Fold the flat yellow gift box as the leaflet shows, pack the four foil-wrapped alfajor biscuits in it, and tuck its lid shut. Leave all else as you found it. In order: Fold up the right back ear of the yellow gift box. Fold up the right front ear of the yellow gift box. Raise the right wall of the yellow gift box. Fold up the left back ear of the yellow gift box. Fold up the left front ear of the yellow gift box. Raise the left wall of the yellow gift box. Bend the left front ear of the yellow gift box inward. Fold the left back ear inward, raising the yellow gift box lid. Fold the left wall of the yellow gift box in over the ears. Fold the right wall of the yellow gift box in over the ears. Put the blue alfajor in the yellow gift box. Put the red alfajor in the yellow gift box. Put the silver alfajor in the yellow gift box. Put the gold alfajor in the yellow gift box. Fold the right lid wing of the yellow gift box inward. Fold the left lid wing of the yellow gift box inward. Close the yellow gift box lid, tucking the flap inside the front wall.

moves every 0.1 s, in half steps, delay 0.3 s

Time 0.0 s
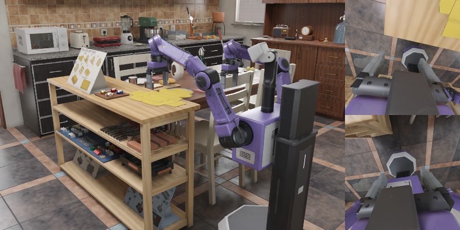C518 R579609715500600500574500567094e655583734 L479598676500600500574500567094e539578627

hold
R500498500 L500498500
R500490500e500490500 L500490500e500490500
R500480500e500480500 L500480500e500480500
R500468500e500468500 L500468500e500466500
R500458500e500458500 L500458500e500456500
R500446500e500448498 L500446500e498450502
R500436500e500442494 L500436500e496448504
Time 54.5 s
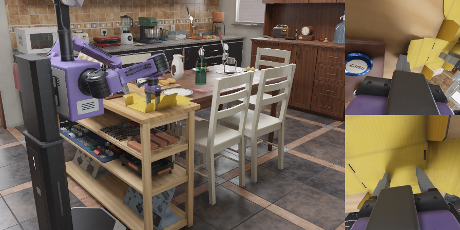C518 R470639718500600500567500426072e482563638 L427634769537587467558451435000e339546757

L525460477481502485500e488518506
L535450465494500496500e504488496
L544444454508500506500e519458485
L554436444519500517500
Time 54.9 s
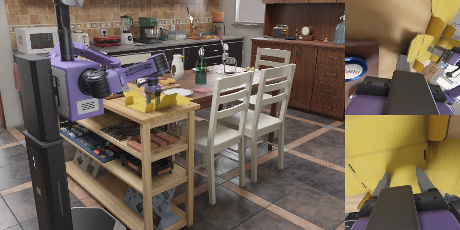C518 R470639718500600500567500426072e482563638 L428630767545575451551434445000e336554760

L563434434527500523500
L569444427531500529500
L575456419535500531500
L577476417537500533500
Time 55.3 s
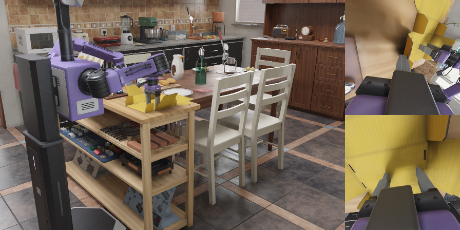C518 R470639718500600500567500426072e482563638 L435620759542578454553438442000e338549758

L577494415537500533500
L575514419537500531500
L569522427533500529500
L546486452519500517500e562488440
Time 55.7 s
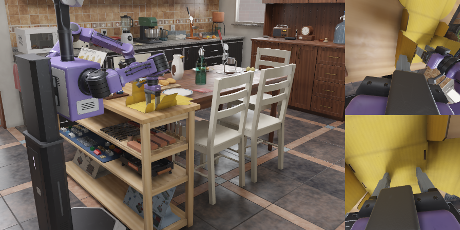C518 R470639719500600500567500426072e482563638 L449613745524593473563464431000e359531743

L517440477504500502500
L471424485500500492500
L431442479506500490510
L407488464520498493507
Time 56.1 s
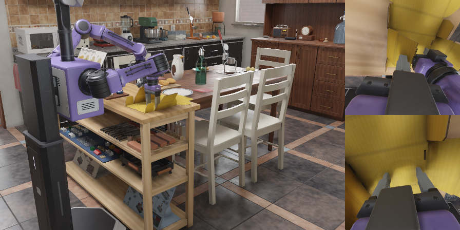C518 R470639719500600500567500426072e482563639 L457612735512598486566481428000e373528732

L399530460532496493508
L409566470538496495500
L421588481540496496521
L440590494534498497500
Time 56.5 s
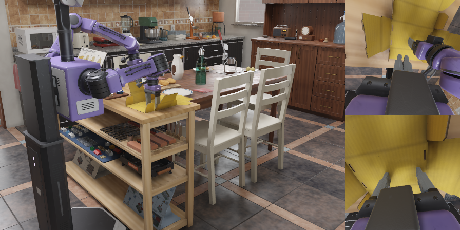C518 R470639719500600500568500426072e482563638 L447605731517598492566482427004e363520729

L456578498526498497500
L474550501516500499500
L488528502
hold
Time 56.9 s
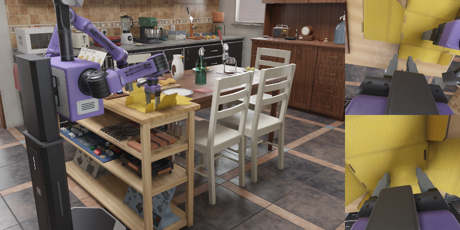C518 R470639719500600500568500426072e482563638 L434619728520597515567498426026e360511711

hold
hold
hold
R502518500498500498500 L504528500
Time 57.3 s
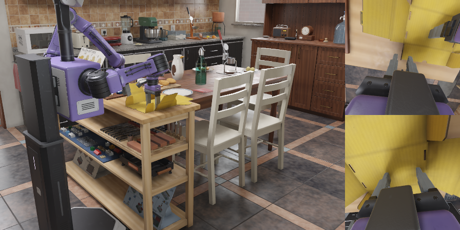C518 R470639719500600500568500426072e482563638 L432623728520596518567500426026e362511708

R502522500496500498500 L504552500e540516498
R502524500 L504566498e550520496
R502524500496500498500 L504558500e544520494
L504538500e530514495
L502520502e514506497
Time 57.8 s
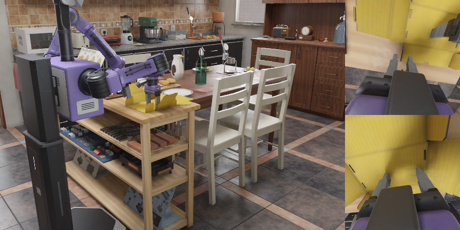C518 R470639719501600500568500426072e482563639 L432629727520596518567500426026e367513708

Le504502498
L502504504500500500494
hold
L504502504500500500494
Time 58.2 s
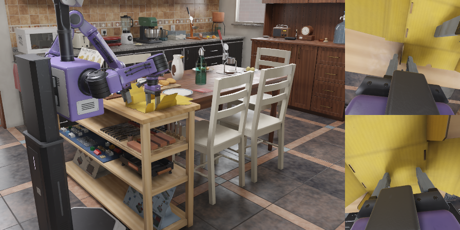C518 R470639719501600500568500426072e482563639 L432633727520596518567500426026e371514707

hold
L502502504500500500495
hold
L502502504500500500497
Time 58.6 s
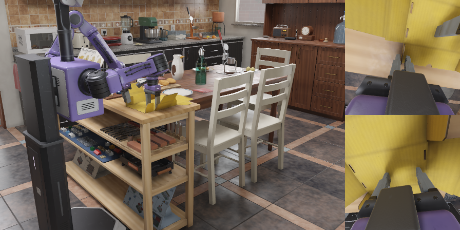C518 R470639719501600500568500426072e482563639 L432633727520596519567500426014e371514707

hold
L504502504498500502500
L508496506494500506500
L514488511490498512497
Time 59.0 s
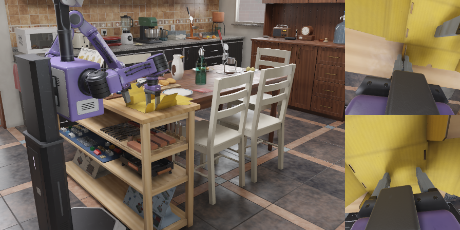C518 R470639719501600500568500426072e482563639 L432633727521596519567500426006e371514707

L519480517483498519500
L525476523477500527500
L531476529473500531500
L537476533471500533500e521558587
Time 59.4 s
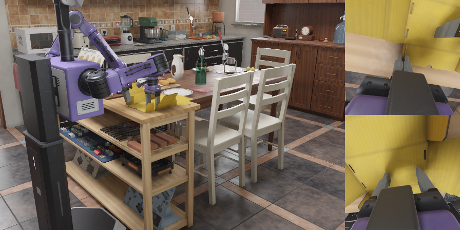C518 R470639719501600500568500426072e482563639 L433632727517597516568500426006e370515710

L541482536469500535500
L543488536469500533500
L543496536473500527500
L543502534481500519500
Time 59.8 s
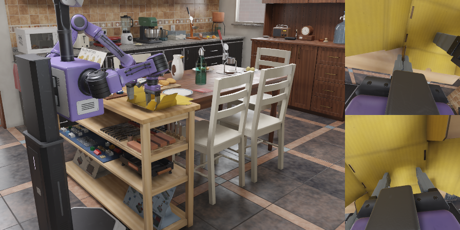C518 R470639719501600500567500425072e482563639 L437629732497600498568501426006e373524727

R500524496 L539510532487500514500
L537514527490500512504
L535524525490498510504
L531528521492498510500
